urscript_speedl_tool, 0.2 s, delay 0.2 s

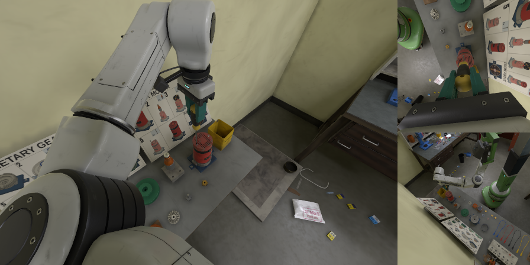R -9 312 317, 0 100 0, -64 0 76, 31. Base. Head -6 52. Camera 651, 0 79 62, 100 0 0

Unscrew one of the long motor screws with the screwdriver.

speedl(in_tool([-0.004, -0.002, 0.000, 0.04, -0.01, -2.23]), a=5)
rq_move(197)
set_base([0.000, 0.000, 0.00])
set_head([0.00, 0.00])
